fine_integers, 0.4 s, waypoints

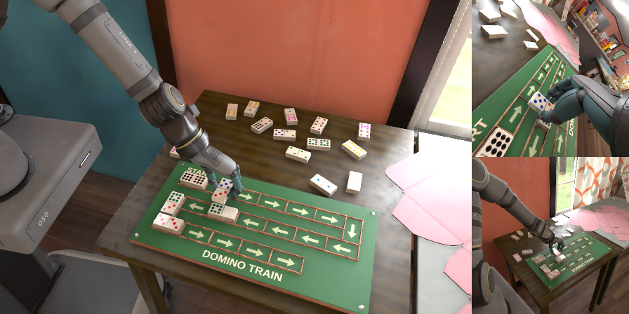R 479 114 61, 0 1 -100, 97 -23 0, 23, tips 12 20 105, 19 55 106, 3 57 106. Base. Camera 610 -351 637, -15 69 -71, 98 20 -2
47903,11397,6100,-24609,-19452,-114,2310,1212,2027,10474,1861,5531,10616,340,5664,10556,0,0,0

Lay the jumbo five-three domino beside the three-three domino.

45473,7327,6190,-29416,-11064,-12,889,1348,3614,10093,1769,4366,10289,347,5179,10410,-1,-8,-3
